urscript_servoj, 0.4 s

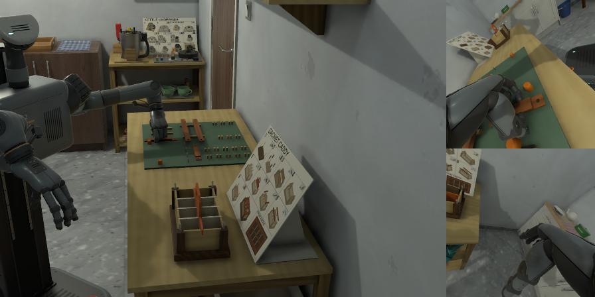R joints 25 65 5 124 62 -98 35, 534 -336 273, 0 0 -100, 100 0 0, 96, tips 17 -13 122, 29 106 123, 6 107 125, -18 107 121. L joints -49 39 60 96 100 -95 -85, 105 634 6, 0 0 -100, -78 63 0, 11, tips 17 -26 107, 25 -63 108, 6 -44 75, -13 -40 67. Torso joints 540. Base. Camera 1363 -1011 879, -45 80 -40, 87 49 2
servoj([0.4387, 1.1380, 0.0817, 2.1663, 1.0855, -1.7042, 0.6159]) # right
rq_move(0) # right
set_thumb([0.017, -0.013, 0.122]) # right
set_index([0.029, 0.106, 0.123]) # right
set_middle([0.006, 0.107, 0.125]) # right
set_ring([-0.018, 0.107, 0.121]) # right
servoj([-0.8545, 0.6849, 1.0501, 1.6704, 1.7408, -1.6598, -1.4751]) # left
rq_move(226) # left
set_thumb([0.017, -0.026, 0.107]) # left
set_index([0.025, -0.063, 0.108]) # left
set_middle([0.006, -0.044, 0.075]) # left
set_ring([-0.013, -0.040, 0.067]) # left
set_torso([0.540])
set_base([0.000, 0.000, 0.0000])

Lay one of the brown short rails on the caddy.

servoj([0.4374, 1.1380, 0.0833, 2.1656, 1.0860, -1.7037, 0.6147]) # right
servoj([-0.8658, 0.6891, 1.0756, 1.6964, 1.7573, -1.6740, -1.4475]) # left
rq_move(255) # left
set_thumb([0.018, -0.033, 0.105]) # left
set_index([0.025, -0.056, 0.106]) # left
set_middle([0.006, -0.044, 0.070]) # left
set_ring([-0.013, -0.040, 0.062]) # left
set_base([0.000, 0.000, 0.0001])
